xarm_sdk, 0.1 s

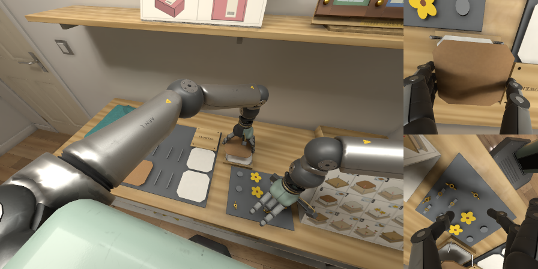R 389 -179 101, 1 -1 -100, -82 57 -1, 62, tips 0 -41 145, 23 102 130, 0 39 146, -23 103 129. L 629 -10 80, -1 -1 -100, -9 100 -1, 126, tips 0 77 144, 23 -72 147, 0 -72 147, -23 -72 146. Base. Head 19 49. Camera 130 23 690, 62 21 -75, 32 -95 0
right.set_servo_cartesian([388.5, -179.3, 100.9, -179.3, 0.1, -124.9])
right.set_gripper_position(420)
right.move_thumb(0.0, -40.9, 144.8)
right.move_index(23.0, 102.0, 129.6)
right.move_middle(0.0, 39.1, 146.4)
right.move_ring(-23.0, 102.8, 128.9)
left.set_servo_cartesian([628.7, -9.5, 79.9, -179.6, -0.4, -174.8])
left.set_gripper_position(850)
left.move_thumb(0.0, 77.4, 144.1)
left.move_index(23.0, -72.2, 146.7)
left.move_middle(0.0, -72.2, 146.5)
left.move_ring(-23.0, -72.0, 146.5)
base.move(0.0, 0.0, 0.0)
head.move(18.8, 48.7)

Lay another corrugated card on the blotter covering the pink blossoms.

right.set_servo_cartesian([388.4, -179.0, 101.0, -179.2, 0.0, -124.9])
right.set_gripper_position(425)
right.move_thumb(0.0, -41.3, 144.8)
right.move_index(23.0, 102.1, 129.9)
right.move_middle(0.0, 39.5, 146.5)
right.move_ring(-23.0, 102.9, 128.8)
left.set_servo_cartesian([634.4, -24.9, 76.9, -179.4, 0.0, -174.7])
left.set_gripper_position(788)
left.move_thumb(0.0, 72.1, 146.3)
left.move_index(23.0, -69.5, 147.7)
left.move_middle(0.0, -69.1, 147.6)
left.move_ring(-23.0, -68.5, 147.6)
base.move(0.0, -0.1, 0.0)
